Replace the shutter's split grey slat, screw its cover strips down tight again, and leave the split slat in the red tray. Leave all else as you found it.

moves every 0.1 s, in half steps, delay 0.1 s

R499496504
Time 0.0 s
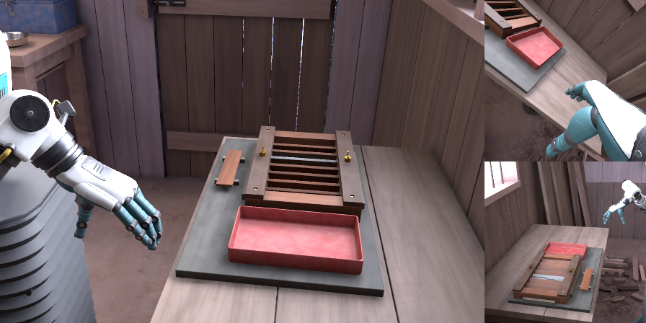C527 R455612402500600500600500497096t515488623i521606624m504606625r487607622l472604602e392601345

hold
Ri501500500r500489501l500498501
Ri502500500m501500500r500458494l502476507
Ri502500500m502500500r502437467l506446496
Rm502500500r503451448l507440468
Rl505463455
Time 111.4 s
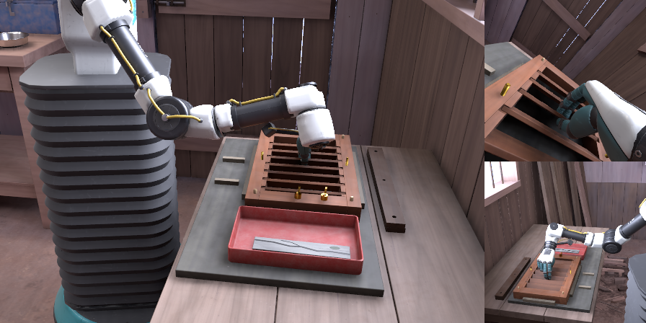C527 R543639522504595532511468594004t515534624i524553625m507553625r490542556l478541551e464601496

hold
hold
Rt501506499i500498500m500497499
Rt500499500i500500501m500499500
R496500499t500498500i500502500m500502500
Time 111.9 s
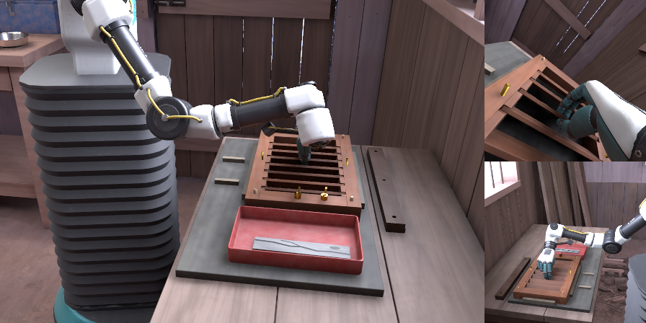C527 R543639522504595531511469594005t515533625i524553625m507553625r490543556l478541551e464601497

R495496495t500496500i500504500m500504500
R495486488i500504500m500504500
R495476485t500499500i500502500
R495466478i500501499
R494462474t500501500
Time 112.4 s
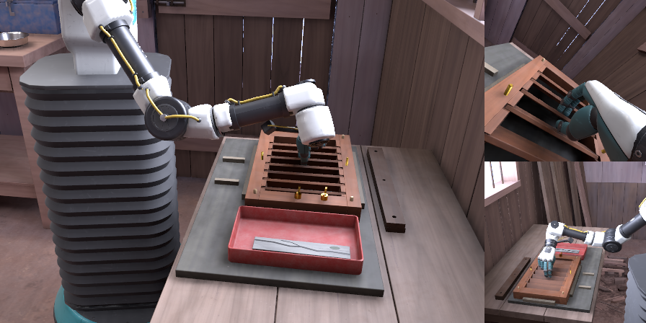C527 R542636520504595531511469594013t515530625i524558625m507558626r490543556l478541551e463601495

R494458472498506501500t500501500i500502500m500504500r500498504l500499504
R497462477495514503500i500503501r500499503l500499503
R503472486493524504500t500501500r500498506l501498505
R507484497492530506500r500499504l500500503
R509488504490536506500l500500503
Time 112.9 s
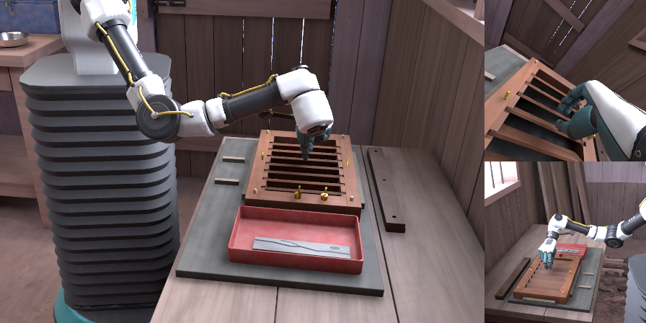C527 R543629514505596527523473593015t515531625i524561625m507562626r490541561l478540555e460598488

R511488505488536505500r500500502l500500503
R511490505488536505500i500501500r500500502l500500502
R509492504488536507500r500500502l501500501
R509490504488536507500r500500502l501500501
R511490505488536507500r500500502
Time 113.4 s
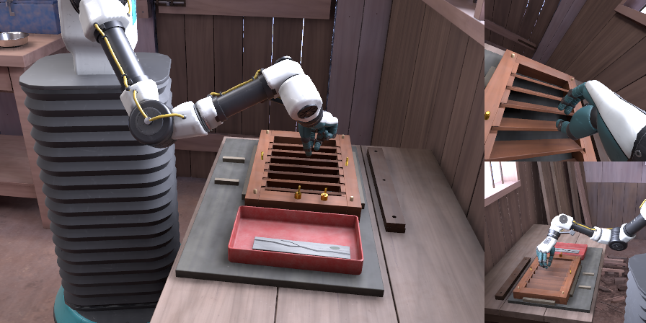C527 R546627514506599515553484583016t515531625i524562625m507562626r490540564l478540558e456602488

R511490505488536505500l500499501
R511490505488536505500
R509490504488536505500
R511490505490534506500
R509492504490530506500
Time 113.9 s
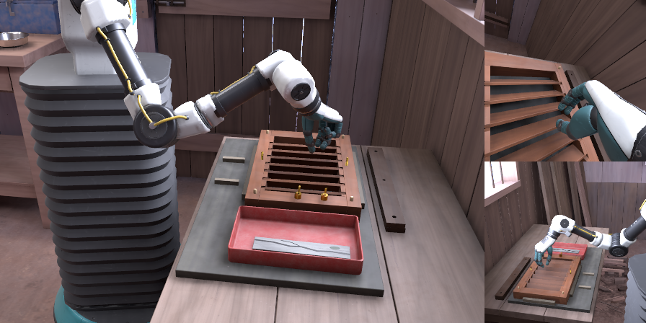C527 R549625514503600504577495563016t515531625i524562625m507562626r490540566l478539560e456606496

R507492504490524506500
R501494502495514503500
hold
R498498500
hold
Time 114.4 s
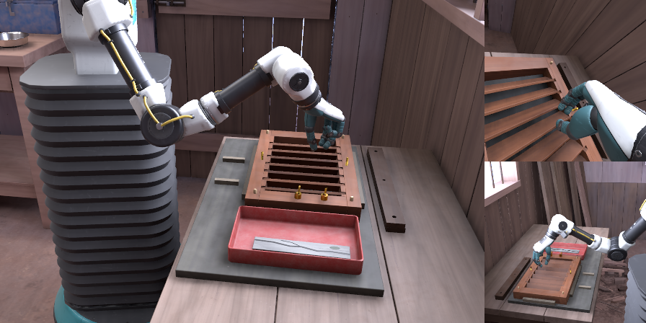C527 R550625514500600500586500552016t515531625i524562625m507562626r490540566l478539560e458608503

hold
R500494502
Re505506495
R498494501e508516492
Re511526488
Re515526487
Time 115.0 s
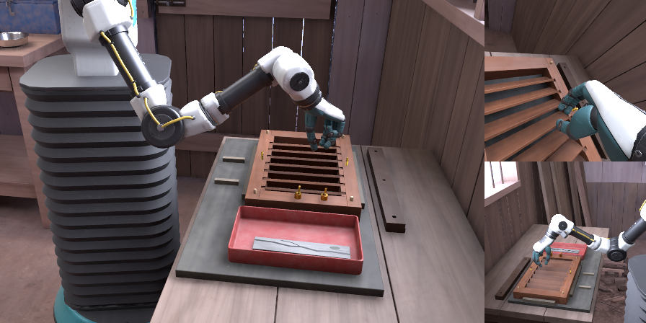C527 R550625514500600500585500552016t515531625i524562625m507562626r490540566l478539560e459610502

Re513526487
R500494502e513522491
R498496501e510516492
hold
hold
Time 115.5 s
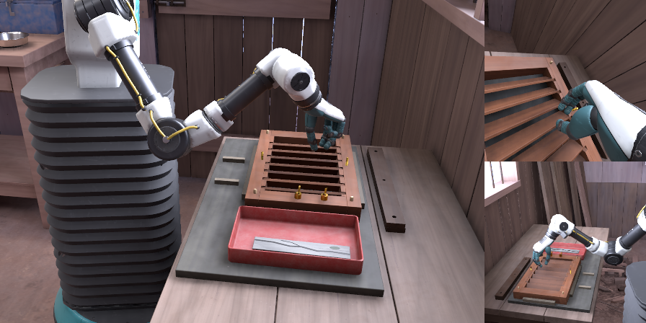C527 R550625514500600500586500552016t515531625i524562625m507562626r490540566l478539560e462616500

hold
hold
hold
hold
R515498499500508500500t500491500i500509500m500509500
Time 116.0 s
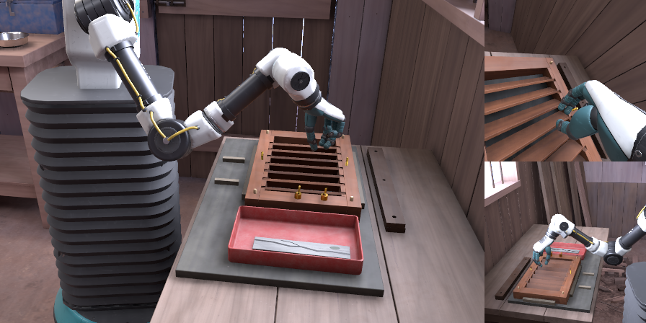C527 R550624514500600500585500552016t515531625i524562625m507562626r490540566l478539560e462616500

R533498498500516500500t500481500i500519500m500519500
R557498495498526500500
R574498493499534498500
R580496490499538498500
R583496489499540498500
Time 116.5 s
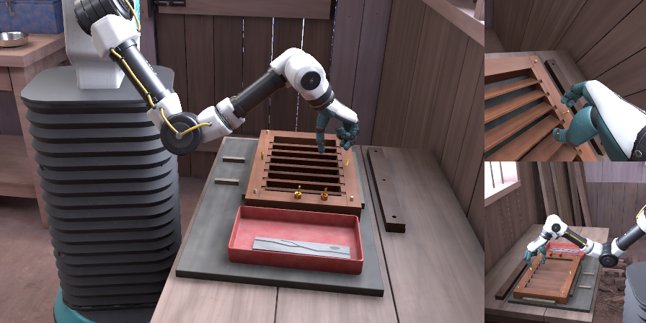C527 R561625513500600500593500537052t514514625i524580625m507580626r490540566l478539560e470614508

R583496489499540498500
R582498491499540498500
R582500491499540496500
R578508490499538496500
R562530492499530498500
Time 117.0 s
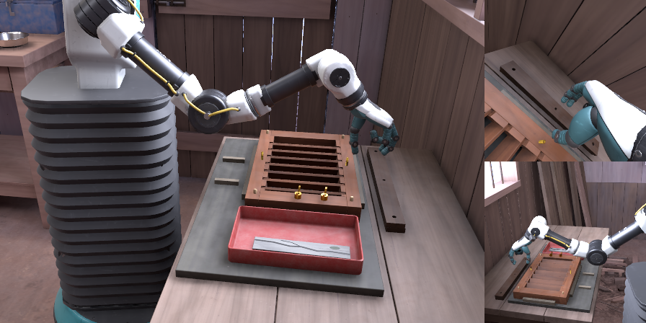C527 R582625509501600500600499504054t515512625i524581625m507581626r490540566l478539560e484604520

R540552495499520498500
R519554498499510498500
R504540499
R498520501
hold
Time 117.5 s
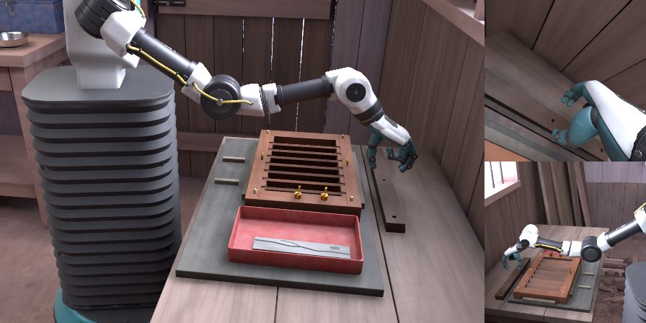C527 R592636508502600499599498488054t515512625i524581625m507581626r490540566l478539560e489598525

hold
hold
R498508501
R498520501
R498528501
R498526501
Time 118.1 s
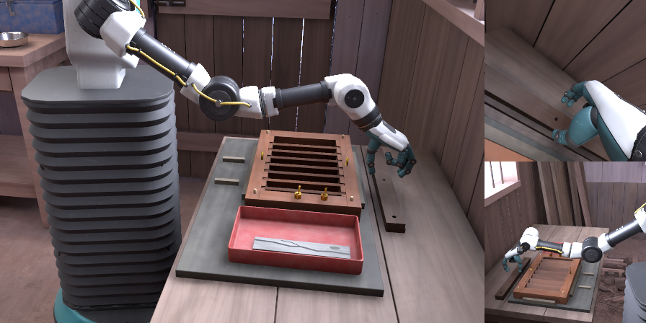C527 R592640508502600499599498488054t515512625i524581625m507581626r490540566l478539560e488599525

R498524501
R498520501
hold
hold
hold
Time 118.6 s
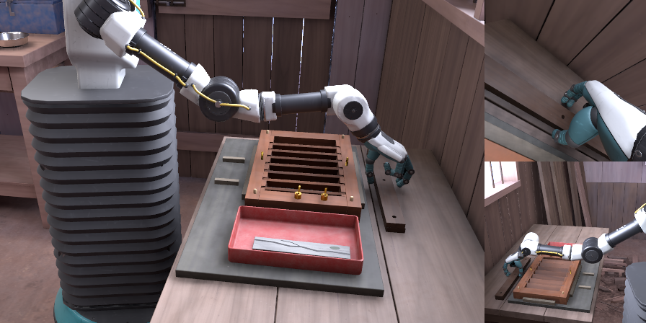C527 R592646508502600499599498488054t515512625i524581625m507581626r490540566l478539560e488599525

Rt500506500i500495500m500495500
hold
Rt500506500i500495500m500494500
Rt500505500i500495500m500494500
Rt500499500i500495500m500494500
Ri500495500m500494500
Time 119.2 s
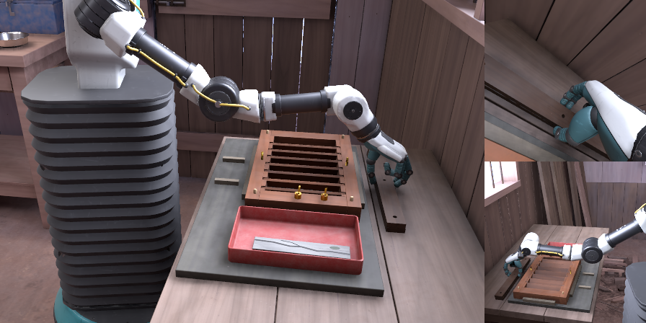C527 R592646508502600499599498488041t515519625i524575625m507574626r490540566l478539560e488599525

Ri500495500m500499500
Ri500495500
Ri500495500
Rt501507499i499498500m499496499
Rt501516498i499496499m499492498r500500497l501501498
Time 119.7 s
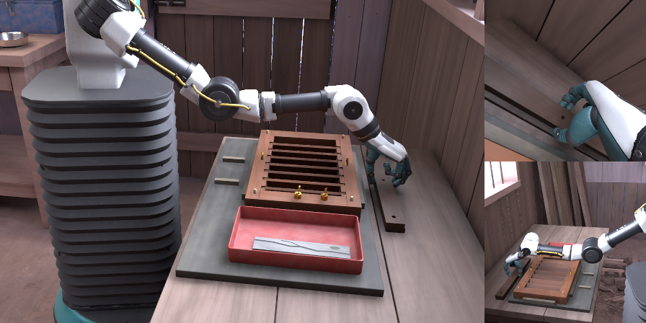C527 R592645508502600499599498488039t514515625i524568626m507571626r490540566l478539560e488599525

Rt502523495i499493497m499489496
Ri499490497r500500497l501500497
Rt502522495i499489497m500489496r500500497l500500498
Rr500500497l500500498
Rr500500497l500500498
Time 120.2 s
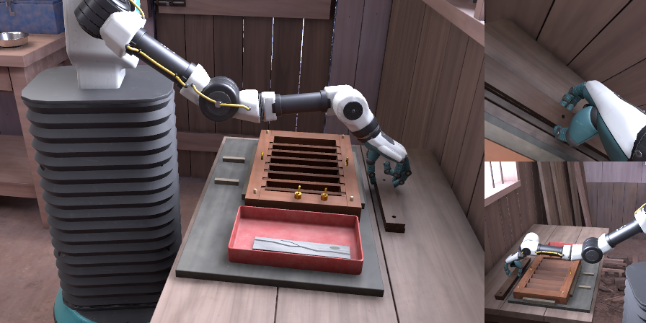C527 R592646508502600499599498488035t515519624i524569625m506569625r490540562l479539557e488599525

R498494501r500500497l501501498
R498480501
R498462501r500501497l500501498
R498440501
R495424503
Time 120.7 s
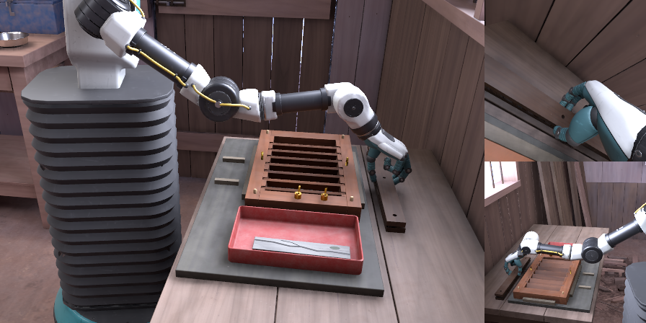C527 R592643508502600499599498488035t515519624i524568625m506569625r491540558l479541553e488599525

R491414502t501521495r499501499l500501498
R479420503
R452446505
R422472508r500502499
R407494511502502500500
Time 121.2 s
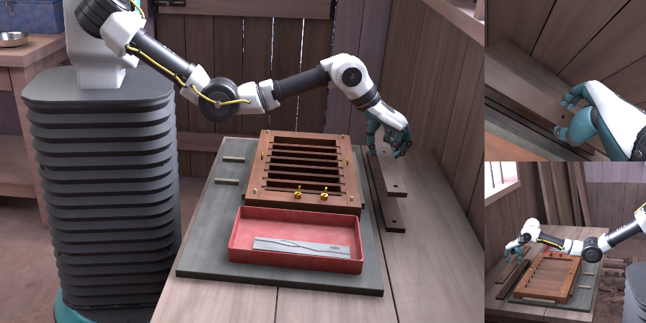C527 R588625508503600499599497488035t515519624i524568625m506569625r490542556l478542551e487601524

R409502509
R430506508
R453504507
R476500505
hold
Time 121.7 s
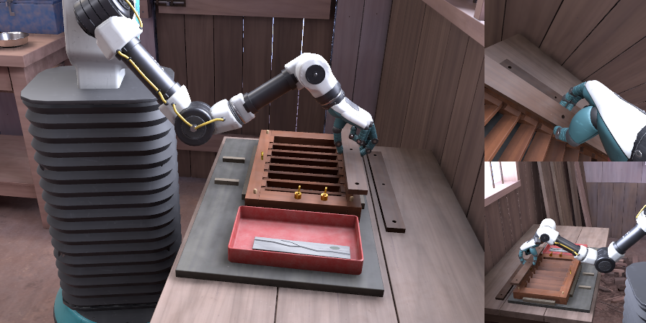C527 R569626510503600500599497487035t515519624i524568625m506569625r490543556l478542551e473615521

R498496501
hold
hold
R498498501498500500500
R500502502498500501500
R500506502498500501500
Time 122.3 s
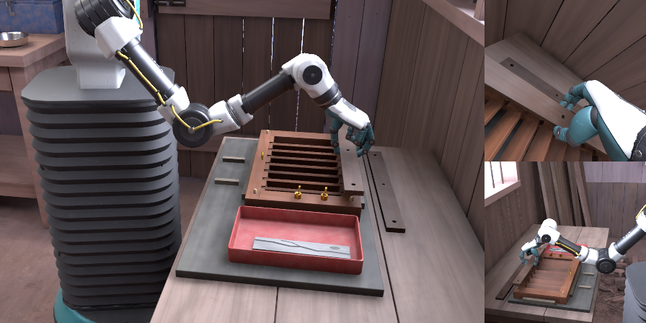C527 R568627510503600499599497487035t515519624i524568625m506569625r490543556l478542551e472615521

R500506502
R498508501
R498508501
R498508501
R498508501
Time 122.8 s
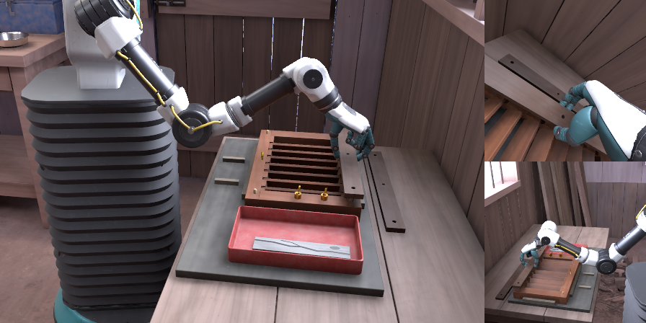C527 R568630510502600499599498487035t515519624i524568625m506569625r490543556l478542551e472616522

R498508501
R500506502
R500506502
R498506501
R498506501
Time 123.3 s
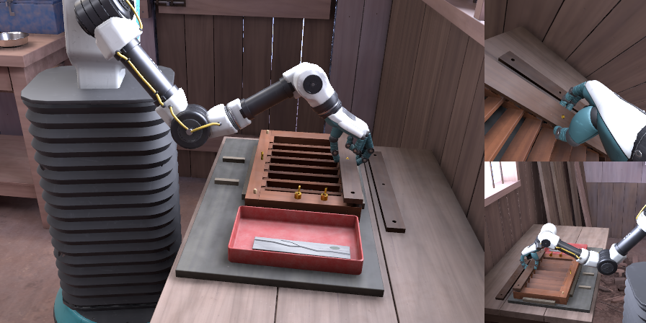C527 R569632510502600499599498487035t515519624i524568625m506569625r490543556l478542551e471616522

R498506501
R498504501
hold
hold
Rt501512498i499494498m500494498
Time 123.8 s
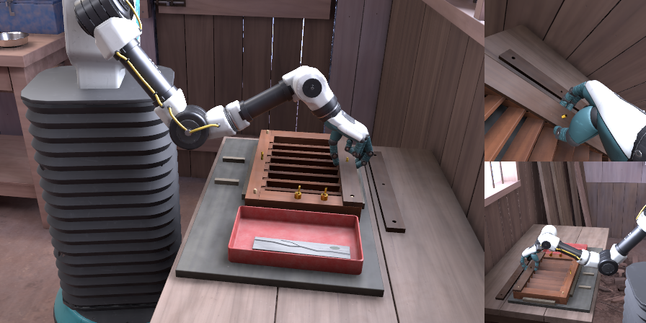C527 R568634510502600499599498487036t515518624i524569625m507569625r490543556l478542551e470617522

R498498501t500501500i500499500m500499500
R498496501t500498500i500502500m500502500
R498494501t500497500i500504500m500504500
R498482501t500492500i500511500m500512500r500499502l500499501
R501468502t500492500i500511500m500511500r500498504l500498504
R518452500t500497500r500497505l501497504
R542448498t500501500m500502500r500499506l501499505
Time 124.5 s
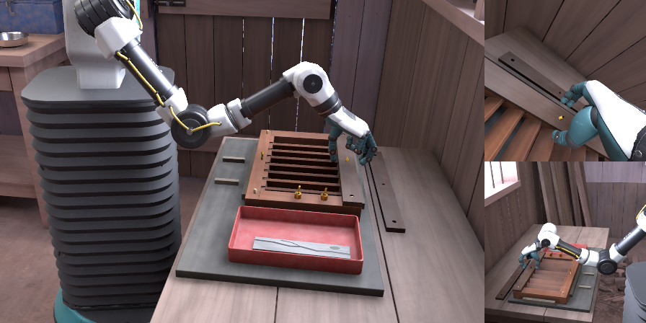C527 R569631510502600499599498487056t514510624i524580625m507581625r490541559l478540553e471616522

R569464494
R588486492500500498500r500500504l500500503
R588510492500498498500
R573528495l500500502
R542548498r500500501
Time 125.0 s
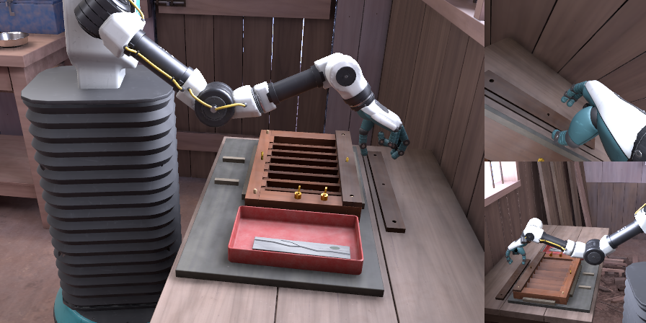C527 R588627508502600499599498488055t515512624i524582625m507582625r490540565l478539558e486602523

R515560499
R500556502
R498538501
R498518501500500498500
R498506501
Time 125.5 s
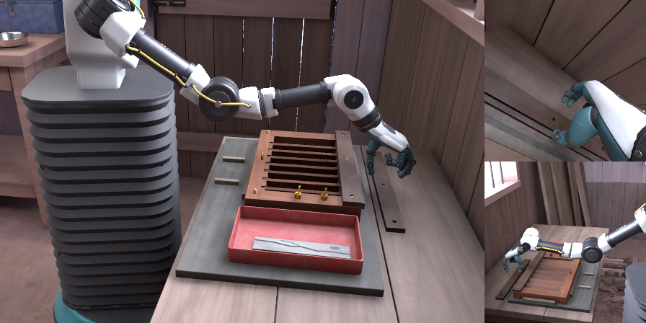C527 R592640508502600499599498488055t515512624i524582625m507582625r490540566l478539559e488599525

hold
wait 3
R497508503
R499520504
R499528504
R500524502
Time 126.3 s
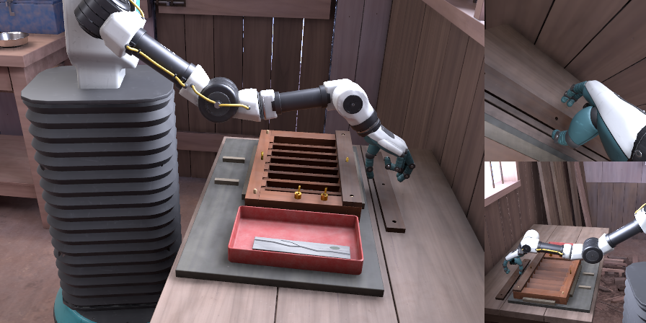C527 R592643508503600500599497488055t515512624i524582625m507582625r490540566l478539559e488600525

R498522501
R498516501
R498510501500498500500
R498500501
Rt501501500
